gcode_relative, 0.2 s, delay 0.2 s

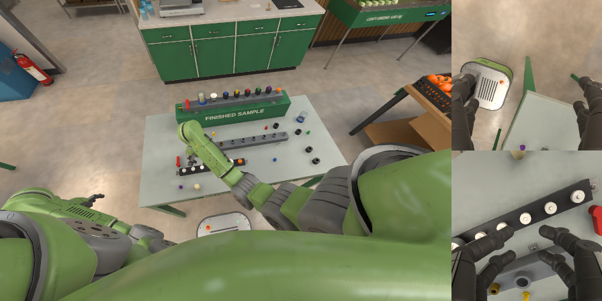R 447 61 919, 0 -1 -100, 38 93 -1, 31, tips 18 -23 146, 18 23 147, -18 23 147, -18 -23 147. L 248 492 968, 0 0 -100, 94 33 0, 126, tips 18 74 147, 18 -74 147, -18 -74 147, -18 74 147. Base. Head -10 62. Camera 97 -8 1642, 46 -9 -88, -18 -98 0

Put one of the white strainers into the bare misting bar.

T1 G91 G1 X-0.3 Y0.0 Z-0.9 A-0.1 B-0.1 C-0.2 S31.1
